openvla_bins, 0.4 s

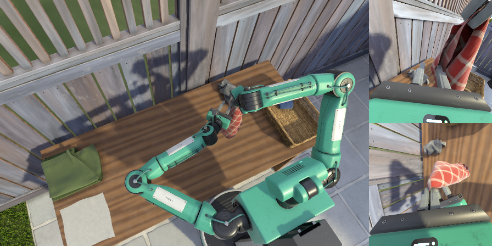R 228 -107 1157, -8 -12 99, 51 85 14, 2. L 208 -88 1274, 48 -69 54, 87 44 -21, 28. Base. Camera 2326, 1 -43 -90

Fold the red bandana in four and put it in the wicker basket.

128 128 128 128 128 128 5 131 130 135 128 129 128 22 128 128 128
